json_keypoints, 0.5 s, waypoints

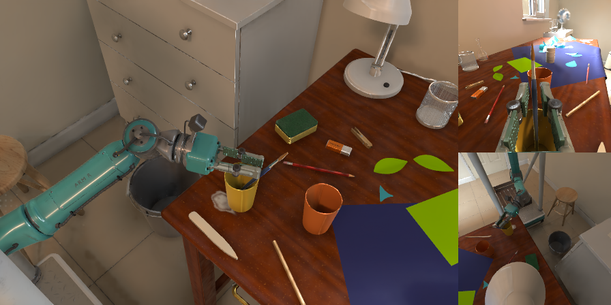R 752 -293 892, 47 -88 -7, -88 -47 0, 18. Camera 352 -590 1534, 47 43 -77, 68 -74 0
{"arm": {"points": [695.0, -187.9, 901.1, 768.5, -284.3, 892.4, 735.1, -302.3, 892.5]}}

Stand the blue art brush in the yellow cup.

{"arm": {"points": [691.3, -181.4, 904.1, 777.7, -270.8, 895.3, 718.3, -302.8, 895.5]}}
